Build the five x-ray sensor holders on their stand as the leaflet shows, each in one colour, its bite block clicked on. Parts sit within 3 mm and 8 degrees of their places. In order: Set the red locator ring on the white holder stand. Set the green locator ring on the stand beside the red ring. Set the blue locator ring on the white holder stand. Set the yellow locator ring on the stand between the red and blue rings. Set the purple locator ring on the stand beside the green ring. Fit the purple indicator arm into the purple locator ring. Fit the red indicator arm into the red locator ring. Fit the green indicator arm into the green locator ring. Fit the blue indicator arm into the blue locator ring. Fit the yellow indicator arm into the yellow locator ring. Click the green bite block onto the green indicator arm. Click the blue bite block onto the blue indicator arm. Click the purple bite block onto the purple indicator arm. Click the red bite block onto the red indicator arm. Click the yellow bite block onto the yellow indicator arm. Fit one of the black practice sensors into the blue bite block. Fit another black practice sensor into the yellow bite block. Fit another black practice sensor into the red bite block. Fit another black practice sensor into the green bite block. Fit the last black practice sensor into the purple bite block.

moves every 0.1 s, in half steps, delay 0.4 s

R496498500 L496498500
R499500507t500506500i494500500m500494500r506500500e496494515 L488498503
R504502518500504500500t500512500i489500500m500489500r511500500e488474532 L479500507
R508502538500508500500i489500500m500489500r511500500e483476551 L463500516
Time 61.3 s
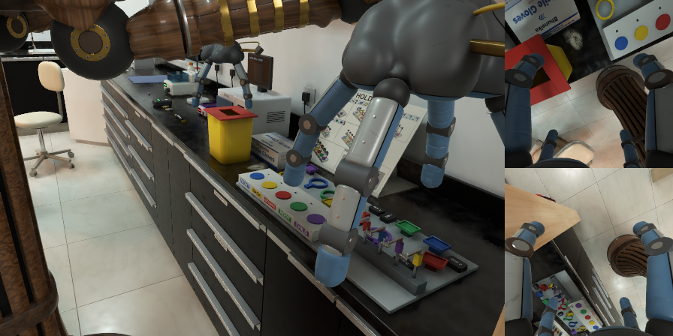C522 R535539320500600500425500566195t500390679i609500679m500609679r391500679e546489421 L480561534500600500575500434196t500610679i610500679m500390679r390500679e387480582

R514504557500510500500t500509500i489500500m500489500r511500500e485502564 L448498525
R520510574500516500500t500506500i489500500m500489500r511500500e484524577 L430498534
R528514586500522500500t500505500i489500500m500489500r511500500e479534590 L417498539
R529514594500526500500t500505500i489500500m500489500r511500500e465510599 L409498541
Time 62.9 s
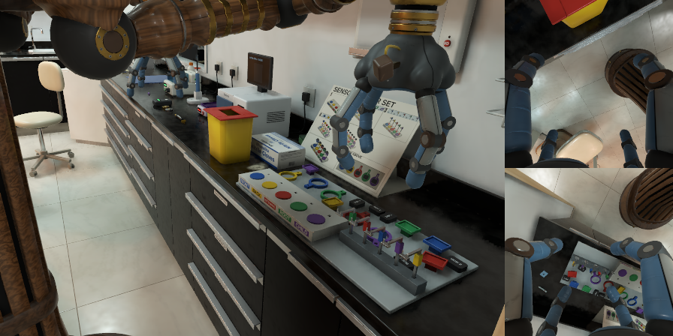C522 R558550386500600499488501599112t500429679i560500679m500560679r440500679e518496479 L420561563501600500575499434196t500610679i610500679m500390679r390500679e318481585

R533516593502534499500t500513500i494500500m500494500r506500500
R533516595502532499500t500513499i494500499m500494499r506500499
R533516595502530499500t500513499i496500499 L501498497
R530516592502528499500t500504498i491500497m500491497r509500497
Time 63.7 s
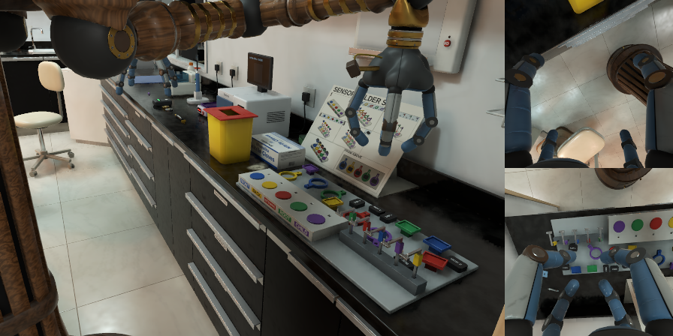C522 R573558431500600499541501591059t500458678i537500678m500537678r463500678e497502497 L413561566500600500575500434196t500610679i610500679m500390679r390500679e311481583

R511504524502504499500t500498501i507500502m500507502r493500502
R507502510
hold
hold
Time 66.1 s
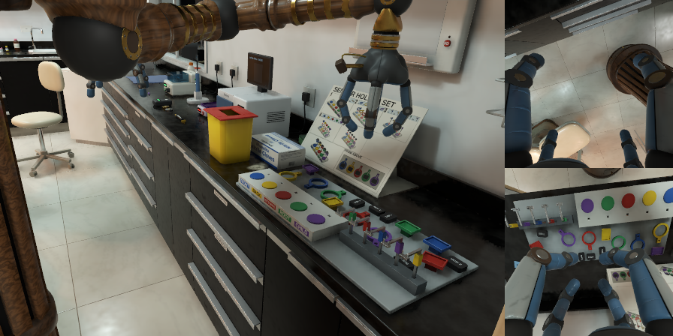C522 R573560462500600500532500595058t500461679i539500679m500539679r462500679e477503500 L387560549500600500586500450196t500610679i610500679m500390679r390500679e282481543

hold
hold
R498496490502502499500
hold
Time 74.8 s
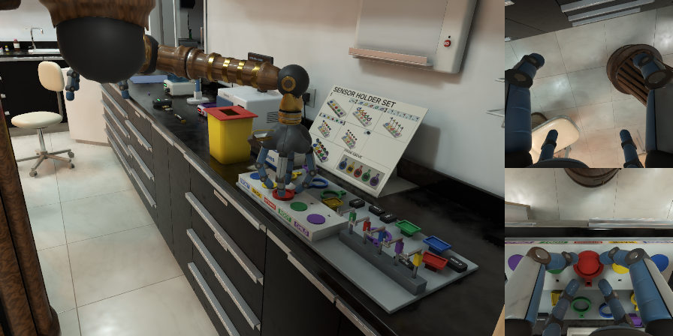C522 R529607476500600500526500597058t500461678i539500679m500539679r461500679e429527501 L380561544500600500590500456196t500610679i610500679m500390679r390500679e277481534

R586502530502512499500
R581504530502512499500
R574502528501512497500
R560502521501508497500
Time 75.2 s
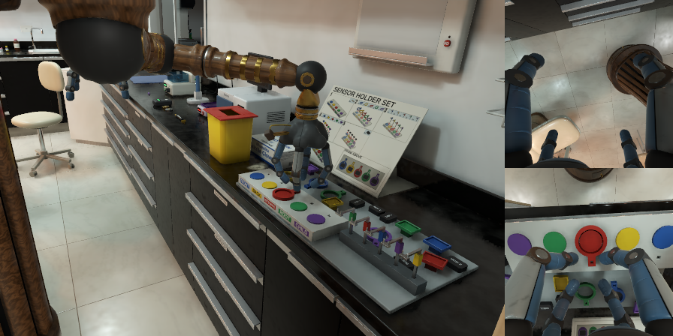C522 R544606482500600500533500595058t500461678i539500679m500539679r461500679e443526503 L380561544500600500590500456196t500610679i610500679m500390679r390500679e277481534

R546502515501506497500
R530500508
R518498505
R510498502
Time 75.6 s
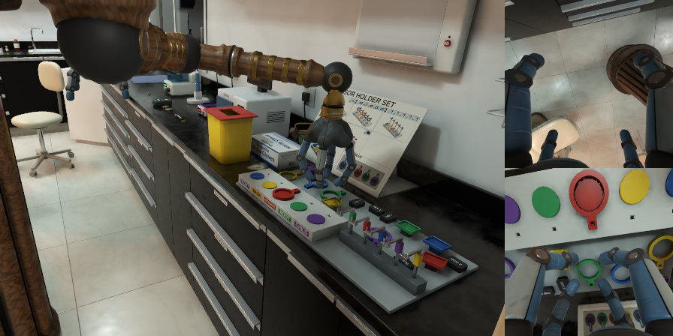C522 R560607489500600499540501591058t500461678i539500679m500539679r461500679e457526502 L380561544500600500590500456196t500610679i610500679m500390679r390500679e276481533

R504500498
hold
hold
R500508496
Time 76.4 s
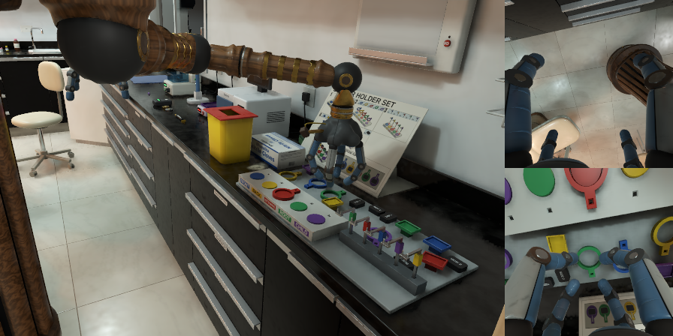C522 R564608490501600499542500591058t500461678i539500679m500539679r461500679e461526502 L380561544500600500590500456196t500610679i610500679m500390679r390500679e276481533

R499526498502500499500e500524496
R499516498
R501510497t500502501i497500500m500497500r503500500
R501504497t500504501i495500500m500495500r505500500
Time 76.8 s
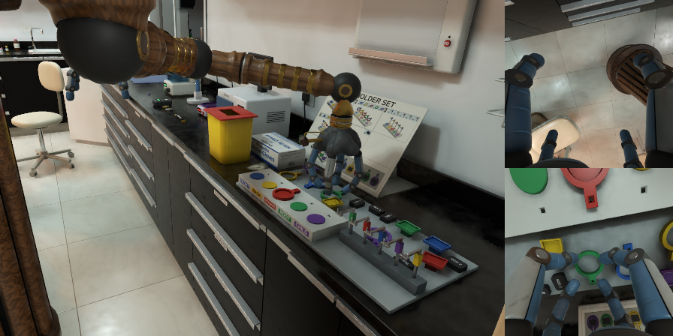C522 R564616490500600500543500590058t500461678i539500679m500539679r461500679e462530501 L380561544500600500590500456196t500610679i610500679m500390679r390500679e277481533

R501504497i495500500m500495500r505500500
Rt500506500i495500500m500495500r505500500
Rt500502499i498500499m500498499r502500499
Rt500506497i492500496m500492496r508500496
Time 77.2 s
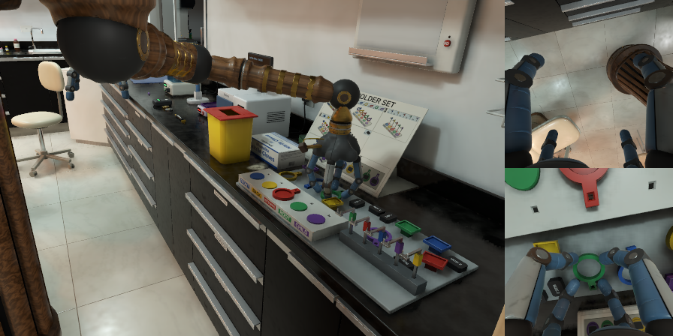C522 R564618490500600500542500591053t500464679i536500679m500536679r464500679e462532501 L380561544500600500590500456196t500610679i610500679m500390679r390500679e276481533

Ri492500496
Rt500506498i491500497m500492497r508500497
Rt500504499m500492498r508500498
Rt500504499i490500497m500491497r509500497
R500500496i489500496m500490496r510500496
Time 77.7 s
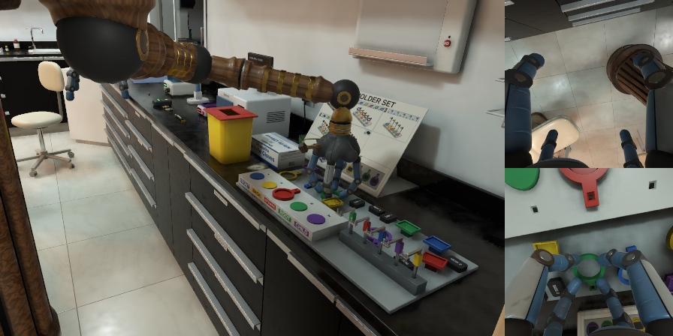C522 R564618491500600500542500591043t500469677i533500678m500532677r467500678e462532501 L380561544500600500590500456196t500610679i610500679m500390679r390500679e277481534

R500498496t500505497i488501495m500489495r511501495
R500490496t500506497i487501494m500488494r513500494
R498478496t500507497i486501494m500487494r514500494
R491462491t500508496i485501493m500486493r515500493
R484454479t500509496i483501493m500485493r516500493
R469458459m500484493
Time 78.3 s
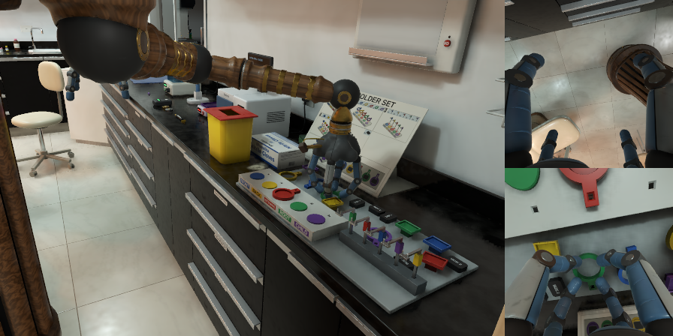C522 R564617490500600500542500591042t500470677i533499678m500532678r467500678e462532501 L380561544500600500590500456196t500610679i610500679m500390679r390500679e277481533

R451468443
R439478433i483501492
R437486427e457504502
R436492426e462510499
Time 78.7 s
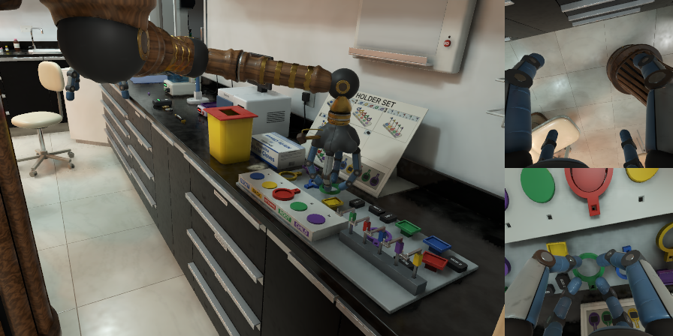C522 R560609486501600500542499591042t500470677i533499678m500531678r468499678e458527502 L380561544500600500590500456196t500610679i610500679m500390679r390500679e277481533

R440496428
R450498441
R463500455
R475500469
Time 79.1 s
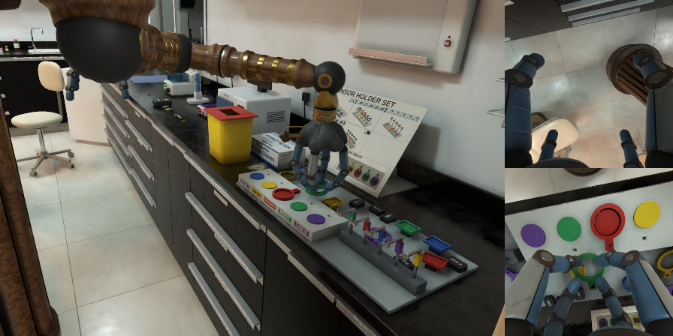C522 R545605469501600501542499591042t500470677i533499679m500531678r468499678e448526503 L380561544500600500590500456196t500610679i610500679m500390679r390500679e277481533

R485500481
R493500490
hold
hold
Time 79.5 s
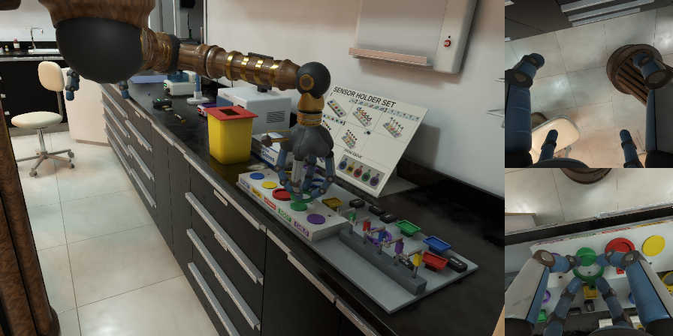C522 R537605461501600501542499591042t500470677i533499679m500531678r468499678e443526503 L380561544500600500590500456196t500610679i610500679m500390679r390500679e277481534

R503510497
R503520497
R501524497501502502500
R501524497
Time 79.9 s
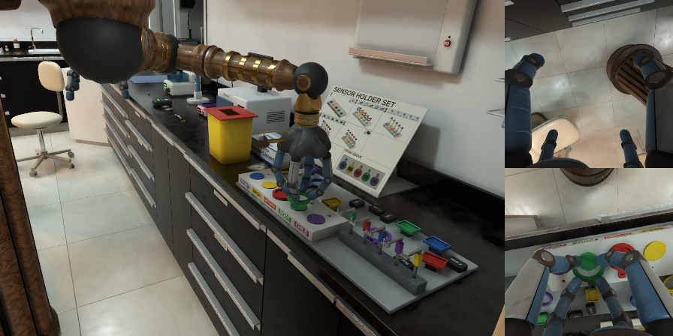C522 R536605460500600500542500591042t500470677i533499679m500531678r468499678e442526503 L380561544500600500590500456196t500610679i610500679m500390679r390500679e277481534

R501516497
R501508497m500485493
Rt500505497i489501494m500490495r511501495
R501500497t500497500i499501498m500500499r501501499
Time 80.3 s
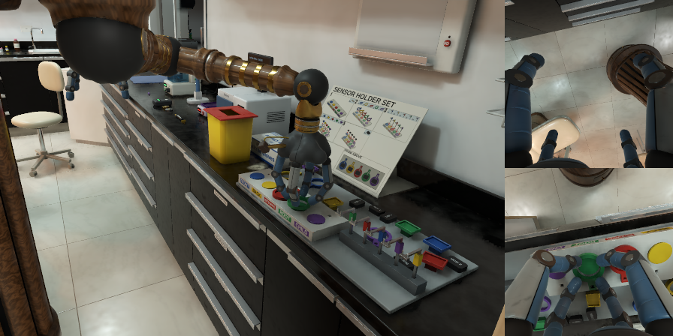C522 R537610460500600500543500590042t500470677i533499679m500531678r468499678e443529502 L380561544500600500590500456196t500610679i610500679m500390679r390500679e277481534

Rt500492501i506501500m500507500r494501500
R501498497t500491502i507501501m500509501r492501501
Ri508501501
Ri504500501m500504501r496500501
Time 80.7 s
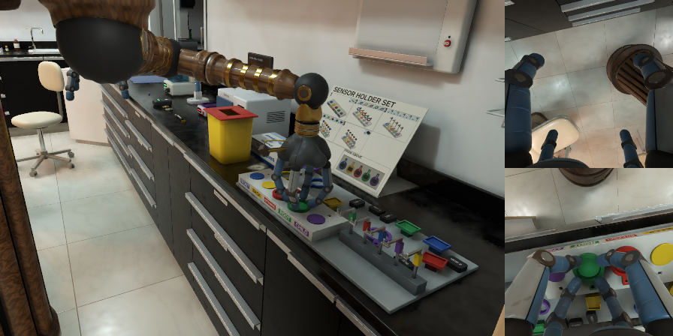C522 R537611460500600500543500590043t500469677i533499678m500531678r467499678e443529502 L380561544500600500590500456196t500610679i610500679m500390679r390500679e277481534

Rt500500501i500500501m500500501r500499500
R501490497t500501500i499500500m500499500r501500500
R503480503e496494502
R509480520500498500500e494498501
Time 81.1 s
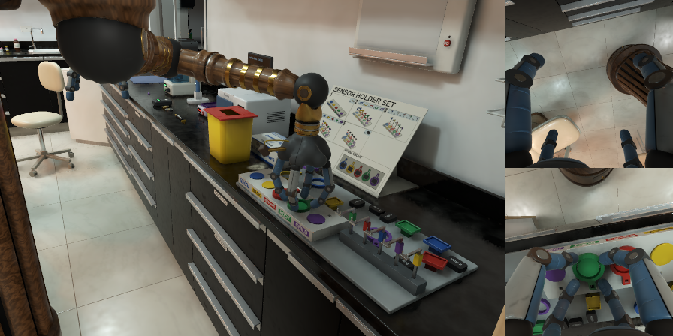C522 R537610460500600500543500590059t500461679i540500679m500539679r460500679e443529502 L380561544500600500590500456196t500610679i610500679m500390679r390500679e277481534

R517486538500496500500
R527492560500492500500
R533496575500488500500
R537500584500486500500
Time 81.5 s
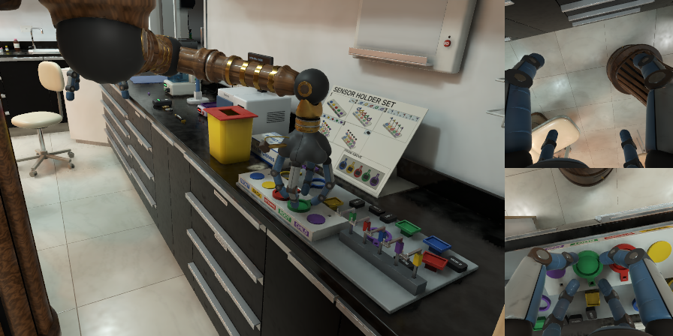C522 R538607464500600500542500591057t500462679i539500679m500539679r461500679e443528503 L380561544500600500590500456196t500610679i610500679m500390679r390500679e277481534

R539502588502486499500
R540502590502484499500e520504500
R539502588502484499500e522508499
R538502586502486499500
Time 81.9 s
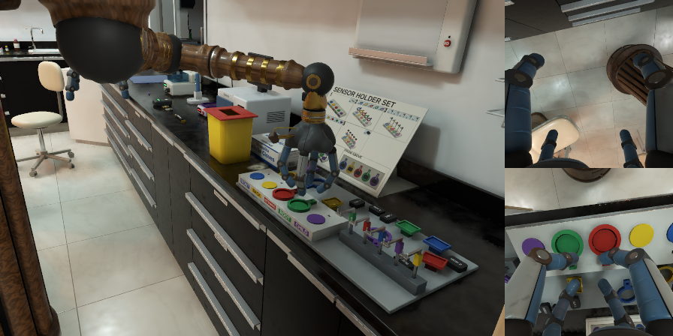C522 R545607481499600499534501594057t500462679i539500679m500538679r461500679e444526503 L380561544500600500590500456196t500610679i610500679m500390679r390500679e277481534

R536502580502486499500
R529502566504490498500
R522500549504494498500
R514498531
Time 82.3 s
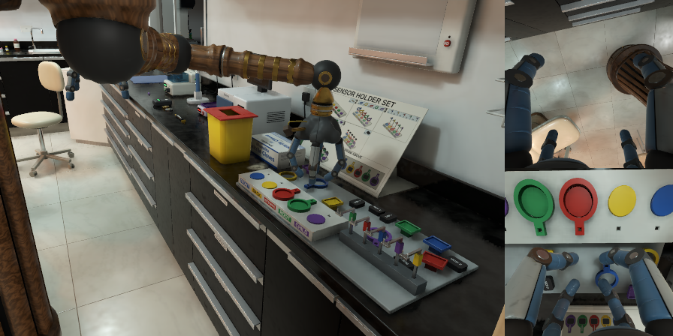C522 R553607499499600499524501597057t500462679i539500679m500538679r461500679e450526503 L380561544500600500590500456196t500610679i610500679m500390679r390500679e277481533

R509498516
R504500505502498499500
hold
R499500498502500499500
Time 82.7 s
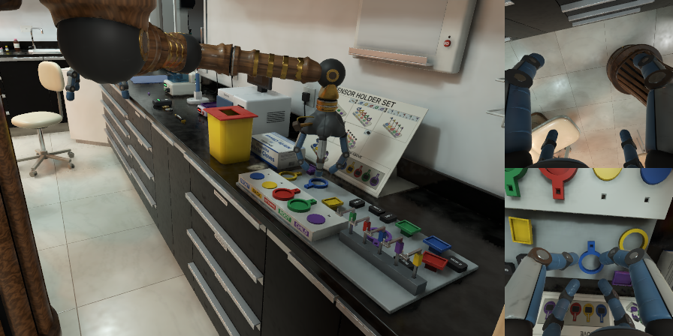C522 R558607511500600499519501598057t500462679i539500679m500539679r461500679e455526503 L380561544500600500590500456196t500610679i610500679m500390679r390500679e276481533

hold
R501500497
R501508497
R501518497
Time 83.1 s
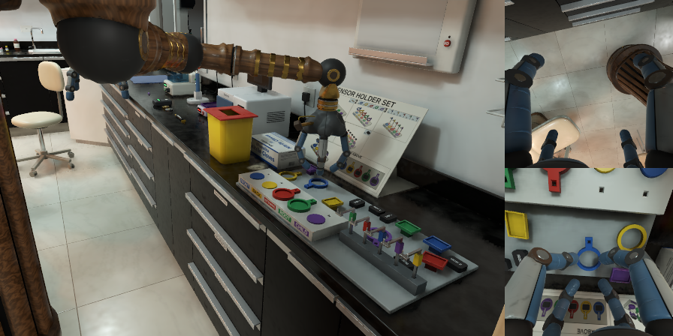C522 R558607512500600500518500598057t500462679i539500679m500539679r461500679e455526503 L380561544500600500590500456196t500610679i610500679m500390679r390500679e276481533

R503530497
R503538497
R501536497
R501526497
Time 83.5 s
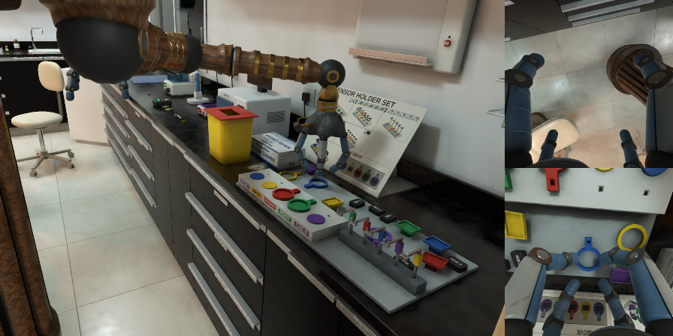C522 R558610512500600500518500598057t500462679i539500679m500539679r461500679e455527502 L380561544500600500590500456196t500610679i610500679m500390679r390500679e277481533

R499516498
R499508498t500503500i498500500m500497500r503500500
R501504497t500505500i496500500m500495500r505500500
R501504497t500505500i496500500
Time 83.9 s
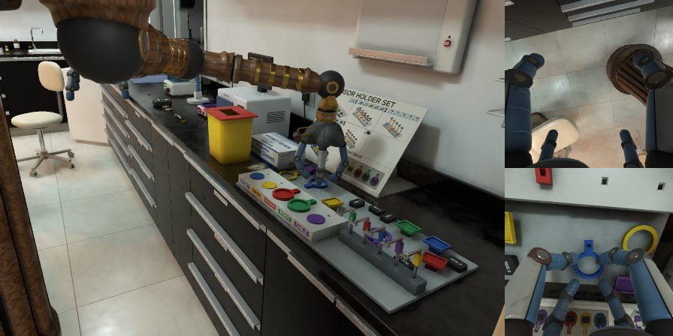C522 R559617512500600500518500598057t500462679i539500679m500538679r461500679e456530502 L380561544500600500590500456196t500610679i610500679m500390679r390500679e277481533

Rt500505500i495500500m500495500r505500500
Rt500506500i495500500m499500500r500499500
R501502497t500506499i501500500
Rt500507499m500501499r499500499
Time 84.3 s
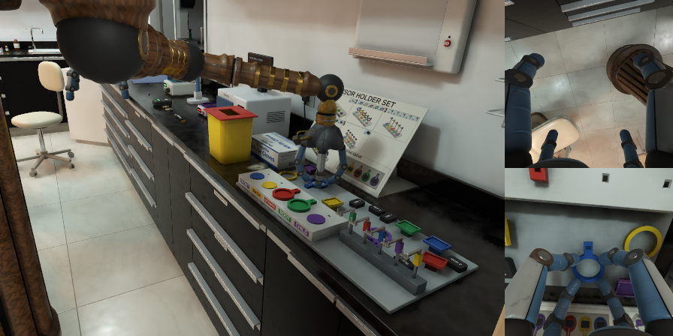C522 R559618512500600500518500598051t500465679i536500679m500535679r464500679e456531502 L380561544500600500590500456196t500610679i610500679m500390679r390500679e277481533

Rt500507500i502500500
Rt500501500i499500500m500499500r501500500
Rt500504497i491500497m500492497r508500497
Rt500507495i485500494m500485495r515500495
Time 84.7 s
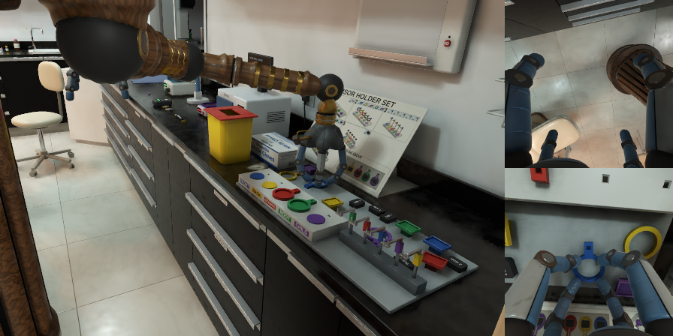C522 R559618512500600500518500598045t500471679i535500679m500535679r465500679e456531502 L380561544500600500590500456196t500610679i610500679m500390679r390500679e277481534

Rt500511494i482500492m500482492r518500492
hold
hold
R501500497
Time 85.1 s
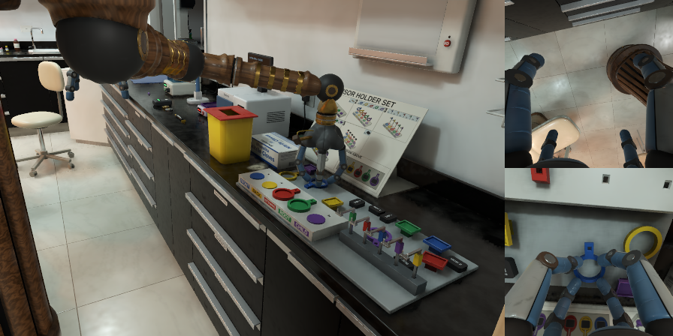C522 R559618512500600500518500598043t500471679i533500678m500534678r467499678e456531502 L380561544500600500590500456196t500610679i610500679m500390679r390500679e277481534

R501496497500498500500
R498488496500494500500
R492478497500488500500e494500501
R476470495500462500500e477500502
R457466493500434500500e460498503
R450472492500420500500e452500501
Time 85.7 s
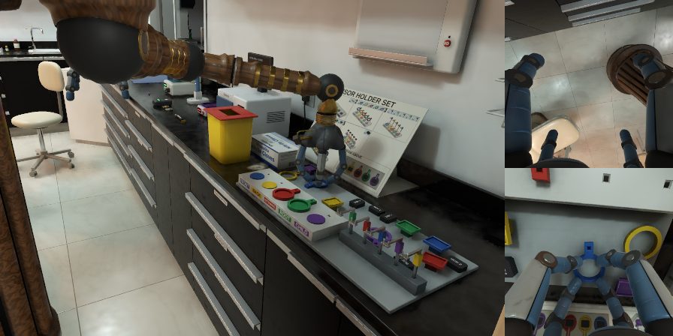C522 R558617512500600500515500599043t500471679i533500678m500534678r467500678e456531502 L380561544500600500590500456196t500610679i610500679m500390679r390500679e277481533

R450480492500416500500e453506499
R455484492500414500500e457510497
R457488493498412501500e461514496
R458490495498412501500
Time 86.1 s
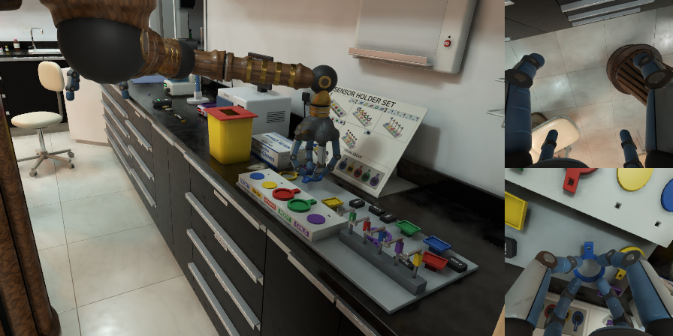C522 R549610511501600500465500594043t500471679i533500678m500534678r467500678e447530502 L380561544500600500590500456196t500610679i610500679m500390679r390500679e276481533

R460488494498412501500
R459488492499412503500
R459490492501412502500e465520491
R460492494500414500500
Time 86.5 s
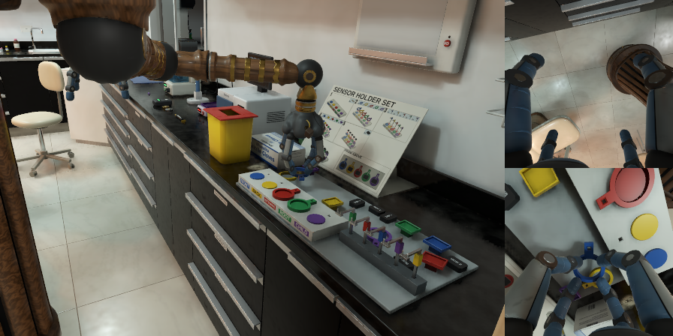C522 R539608510501600500414501551043t500471679i533500678m500534678r467500678e436532501 L380561544500600500590500456196t500610679i610500679m500390679r390500679e277481534

R460492494500414500500
R457490493498412501500
R457492493498412501500
R455492492500414500500e462524484
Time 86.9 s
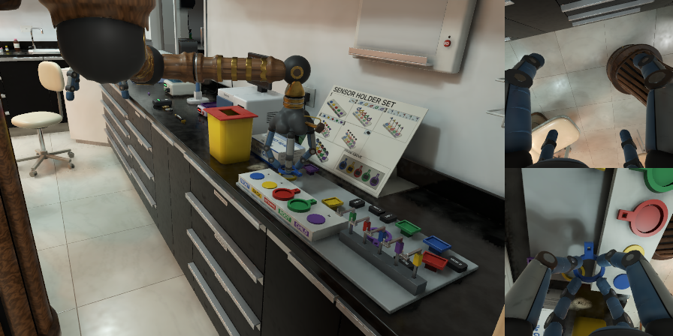C522 R531606509501600500400501494043t500471679i533500678m500534678r467500678e427536499 L380561544500600500590500456196t500610679i610500679m500390679r390500679e277481534

R450494492501414502500e459528481
R448498491498420501500
R450500492498430501500
R462504493501452502500
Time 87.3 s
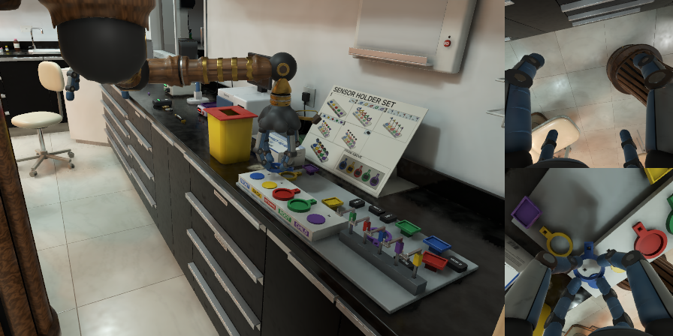C522 R521604508501600500426501433043t500471679i533500678m500534678r467500678e417540496 L380561544500600500590500456196t500610679i610500679m500390679r390500679e277481534

R478506495501474502500
R492504497500488500500
hold
R501500497499502503500
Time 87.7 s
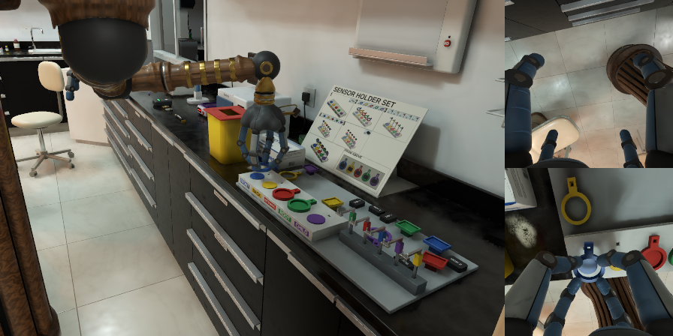C522 R510604507501600500469501405043t500471678i533500678m500534678r467500678e408545492 L380561544500600500590500456196t500610679i610500679m500390679r390500679e277481534

hold
R501498497500500500500
R501500497
R501510497
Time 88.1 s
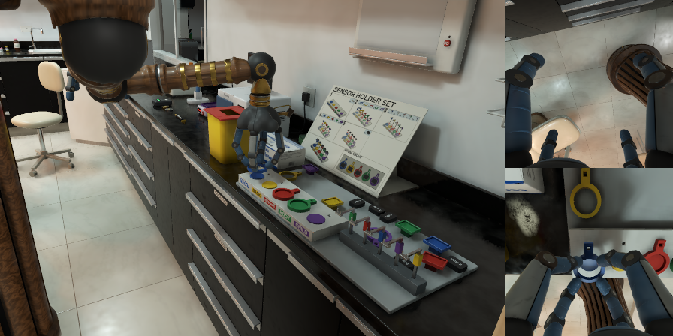C522 R509605507500600500474500403043t500471678i533500678m500534678r467500678e407545491 L380561544500600500590500456196t500610679i610500679m500390679r390500679e277481534

R501520497
R501524497502502499500
R500524496
R500516496
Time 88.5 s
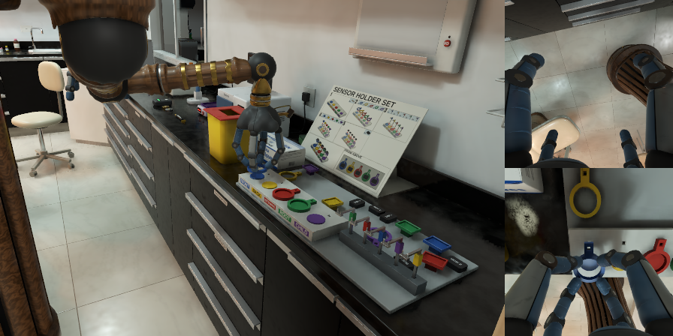C522 R509606507500600500474500403043t500471678i533500678m500534678r467500678e407546491 L380561544500600500590500456196t500610679i610500679m500390679r390500679e277481534

R501508497i484500493r516500493
Rt500506496i489500495m500488495r511500495
R501500497t500496499i499500499m500498499r501500499
Rt500490500i506500500m500505500r494501500
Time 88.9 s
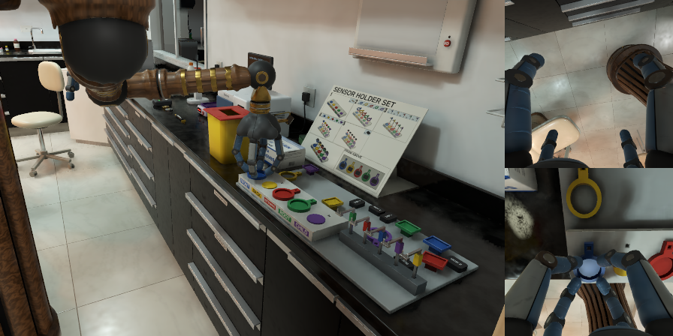C522 R509611507500600500473500404043t500471678i533500678m500534678r467500678e407548490 L380561544500600500590500456196t500610679i610500679m500390679r390500679e277481534

Rt500489501i507501501m500507501r493501501
Ri508501501m500508501r492501501
R501498497i504500501r496500501
R501496497t500501500i500500501m500500501r500500501
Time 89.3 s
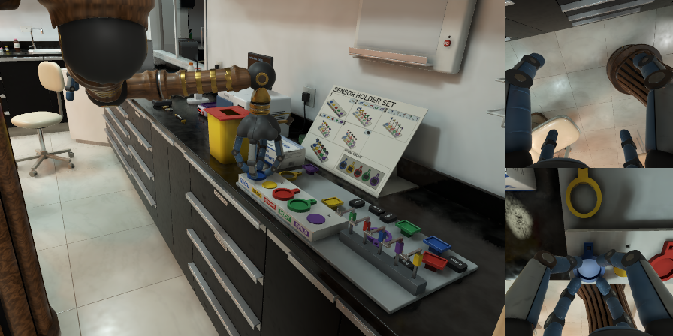C522 R509611507500600500473500404046t500468678i533499678m500533678r466499678e407548490 L380561544500600500590500456196t500610679i610500679m500390679r390500679e277481534

R501488497i499500500m500498500r502500500
R504478500m500498500
R517478508
R532486518
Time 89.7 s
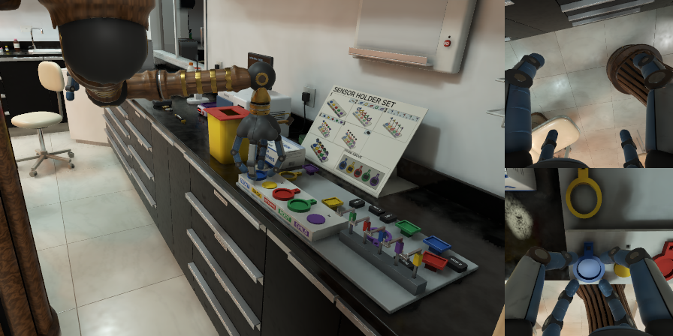C522 R509611507501600500473501404061t500460679i540500679m500541679r459500679e407548490 L380561544500600500590500456196t500610679i610500679m500390679r390500679e277481534

R551494530e555498519
R566498541500498500500
R572502543
R569502542
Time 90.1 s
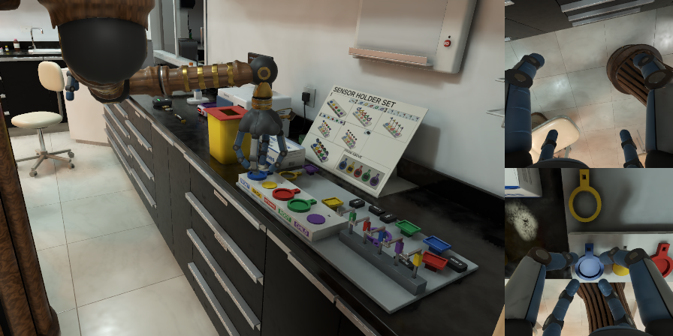C522 R513607509501600500473500404058t500462679i539500679m500539679r461500679e410545492 L380561544500600500590500456196t500610679i610500679m500390679r390500679e277481534

R558502536502500499500
R543500527
R527500516
R517500508
